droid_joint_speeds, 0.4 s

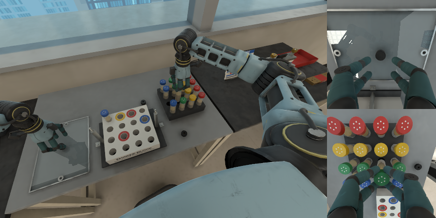R joints 66 58 -64 96 -102 96 41, 498 -314 159, 0 -1 -100, -99 13 -1, 6, tips 19 -11 130, 19 12 130, -19 13 130, -19 -12 130. L joints 94 46 -117 84 -84 66 28, 524 270 68, 0 0 -100, 99 -15 0, 43, tips 19 29 131, 19 -30 131, -19 -30 131, -19 30 131. Torso joints 738. Base. Camera 120 -34 609, 53 -27 -81, -45 -89 0

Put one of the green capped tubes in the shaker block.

[0.32, -0.27, 0.05, 0.14, 0.18, 0.37, 0.42, 1.00, 0.001, -0.001, -0.001, 0.000, 0.000, -0.001, 0.000, 0.001, 0.000, 0.000, -0.002, 0.000, 0.00, 0.00, 0.00, 0.00, 0.00, 0.00, 0.00, 0.61, 0.000, 0.000, 0.000, 0.000, 0.000, 0.000, 0.000, 0.000, 0.000, 0.000, 0.000, 0.000, 0.002, 0.000, 0.000, 0.000]
